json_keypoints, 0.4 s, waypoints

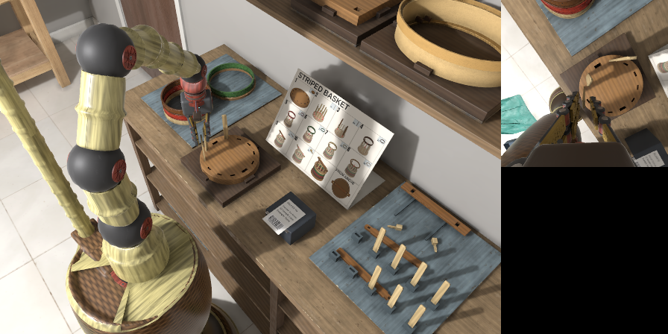R 434 197 176, -1 1 -100, 81 -59 -2, 22. Base. Camera -149 -652 1223, 44 47 -77, 70 -71 -3
{"arm": {"points": [435.4, 195.8, 296.1, 416.7, 209.1, 176.5, 450.7, 184.4, 175.8]}, "base": [0.0, 0.0, 0.000]}

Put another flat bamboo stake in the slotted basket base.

{"arm": {"points": [439.0, 170.9, 337.3, 420.3, 183.8, 217.6, 454.7, 159.7, 217.0]}}
